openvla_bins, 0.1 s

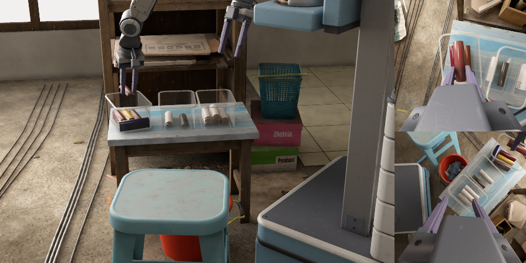R 102 -253 1822, -24 96 14, -68 -27 68, 60. L -221 -135 1855, -12 76 64, 92 -16 35, 25. Camera 1044, -1 -93 -38

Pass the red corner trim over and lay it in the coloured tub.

128 128 128 128 128 128 193 127 136 133 126 127 132 66
